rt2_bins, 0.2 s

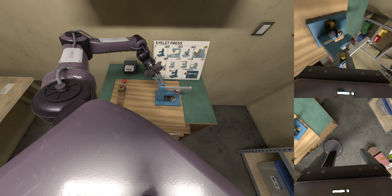R 416 -297 423, 0 0 -100, 0 -100 0, 110. L 484 236 180, -6 -80 -60, 43 -57 71, 17. Base. Head 40 59. Camera 107 44 686, 39 33 -86, 64 -77 0

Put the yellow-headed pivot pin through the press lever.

0 128 128 128 128 128 128 0 128 128 128 128 128 128 177 128 128 128 128 128
